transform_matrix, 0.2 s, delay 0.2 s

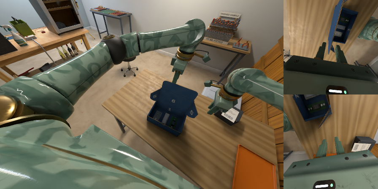R 491 -170 228, -1 0 -100, 100 -6 -1, 26. L 524 51 324, -2 0 -100, -100 4 2, 32. Base. Camera 105 35 663, 55 29 -78, 46 -89 0
right matrix: 0.059 0.998 -0.015 0.491 0.998 -0.059 0.000 -0.170 -0.001 -0.015 -1.000 0.228; gripper: 0.026
left matrix: -0.041 -0.999 -0.020 0.524 -0.999 0.041 0.002 0.051 -0.001 0.020 -1.000 0.324; gripper: 0.032
base: 0.000 0.000 0.000

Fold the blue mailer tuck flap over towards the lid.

right matrix: 0.059 0.998 -0.013 0.490 0.998 -0.059 -0.004 -0.169 -0.005 -0.013 -1.000 0.228
left matrix: -0.043 -0.999 -0.008 0.527 -0.999 0.043 -0.004 0.033 0.004 0.008 -1.000 0.322
